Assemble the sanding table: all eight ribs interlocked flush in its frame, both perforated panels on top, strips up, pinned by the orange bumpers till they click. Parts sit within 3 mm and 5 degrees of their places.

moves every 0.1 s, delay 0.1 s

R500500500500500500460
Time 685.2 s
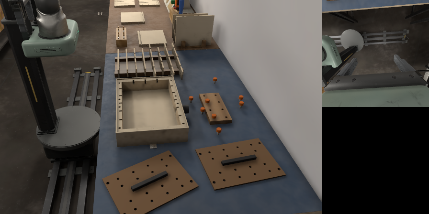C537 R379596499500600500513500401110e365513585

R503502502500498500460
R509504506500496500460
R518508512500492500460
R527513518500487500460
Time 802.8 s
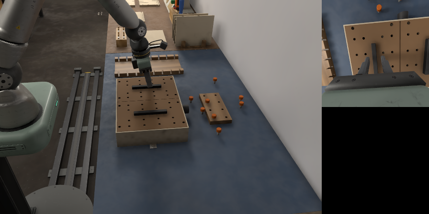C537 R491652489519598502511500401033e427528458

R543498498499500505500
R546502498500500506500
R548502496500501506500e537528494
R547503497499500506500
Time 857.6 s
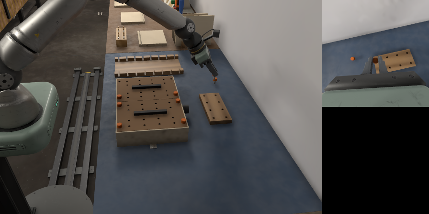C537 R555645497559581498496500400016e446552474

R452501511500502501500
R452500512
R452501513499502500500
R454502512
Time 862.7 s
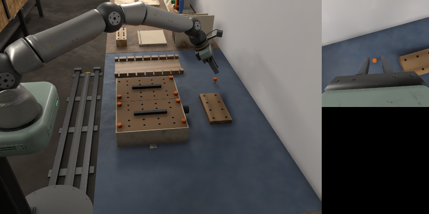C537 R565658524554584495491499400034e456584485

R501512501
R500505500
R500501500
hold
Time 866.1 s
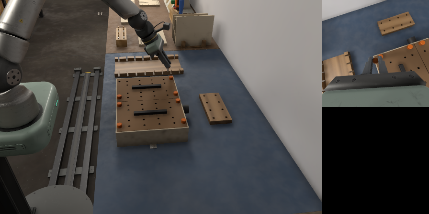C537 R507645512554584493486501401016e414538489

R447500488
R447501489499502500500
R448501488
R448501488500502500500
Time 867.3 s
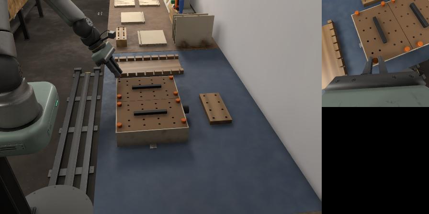C537 R459649501554583490481500402016e372531488

R501500501
hold
hold
R500501500
R500503501
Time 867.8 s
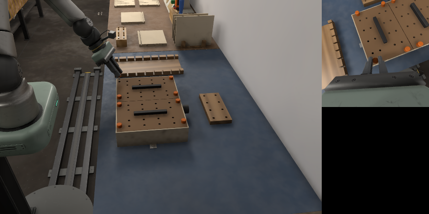C537 R459649501554584490481500402016e372531488

R500505501
R500505501
R499505500
R500505500
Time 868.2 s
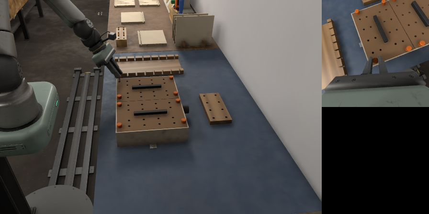C537 R459651502554584490482500402016e372532490

R500506500
R500506500
R500505500
R500505500
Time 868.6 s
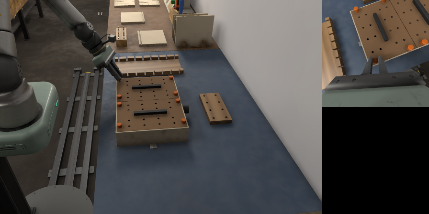C537 R459654501554583490481500402016e373534492

R500506500
R500506501
R500505501
R500504501
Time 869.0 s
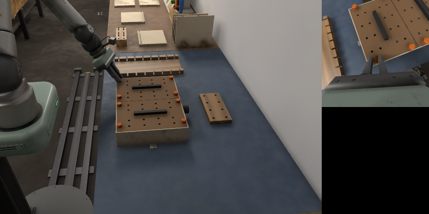C537 R459656501554583489481500402016e373536494

hold
R500503502
R500501502
hold
hold
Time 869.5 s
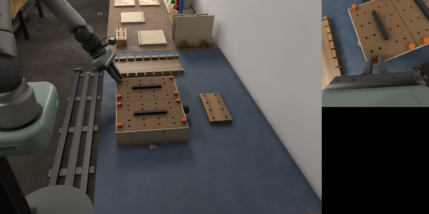C537 R459656501554583489481500402016e373536494

R500500500500500500500
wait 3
R500500500500500500518
hold
hold
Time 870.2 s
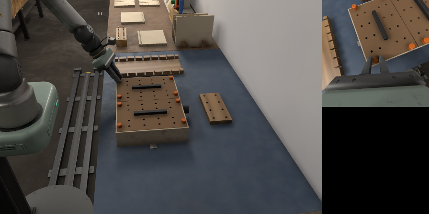C537 R459656501554583489481500402034e373536494

hold
hold
R500494501
R500487502500499501500
R500477502501499503500
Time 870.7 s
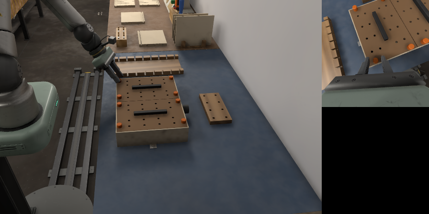C537 R459654501554583490481500402034e372535493

R500468500501500505500
R498467500502501509500
R497470500502500513500
R497474500502500515500
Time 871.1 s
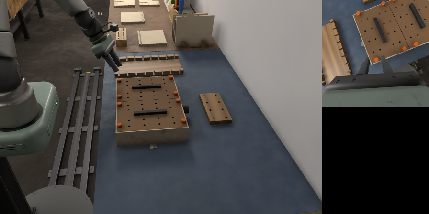C537 R458641502545589492481500402034e378523477

R496478500503500516500
R496482501503500517500
R496484501503500517500
R496484502503500516500
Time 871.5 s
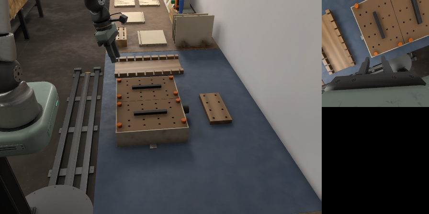C537 R456631502522598496482500402034e389516461

R496485501503500515500
R497489501502500511500
R498493501501500507500
R499496501501500504500
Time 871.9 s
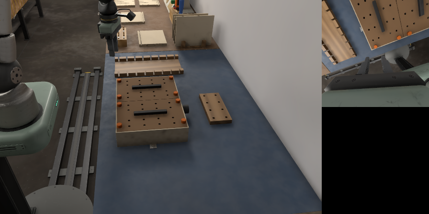C537 R455625502503600500482500402034e393516457

hold
hold
hold
hold
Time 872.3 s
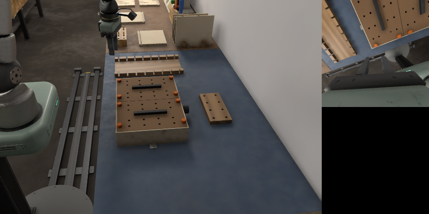C537 R455625503500600501482501402034e394516457

hold
hold
hold
hold
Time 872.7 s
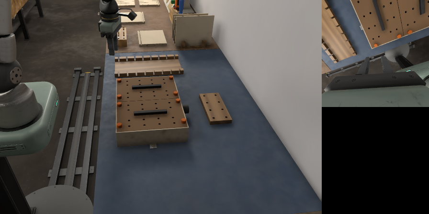C537 R455625503500600501482501402034e394516457

hold
hold
hold
hold
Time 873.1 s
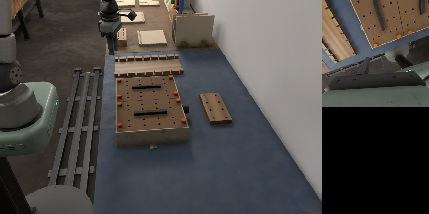C537 R455625503500600501482501402034e394516457

done
